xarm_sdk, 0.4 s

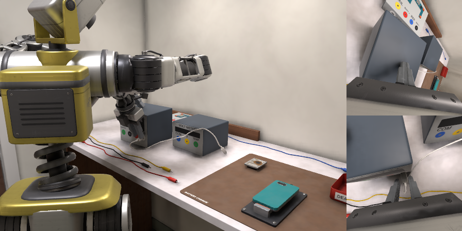R 331 -187 66, 30 -27 -91, -69 -72 -1, 24. L 434 -203 156, -5 -62 -79, -50 -67 55, 0. Base. Camera -759 -220 435, 96 -9 -26, -10 -100 0
right.set_servo_cartesian([330.6, -187.1, 65.9, -179.2, -24.0, -44.1])
right.set_gripper_position(184)
left.set_servo_cartesian([433.8, -203.4, 156.1, 144.8, -15.9, -25.9])
left.set_gripper_position(0)
base.move(0.0, 0.0, 0.0)

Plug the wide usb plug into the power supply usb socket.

right.set_servo_cartesian([327.6, -170.4, 130.9, -174.0, -16.8, -58.7])
right.set_gripper_position(195)
left.set_servo_cartesian([432.9, -203.9, 154.1, 144.9, -15.8, -26.1])
base.move(0.0, -0.2, 0.0)
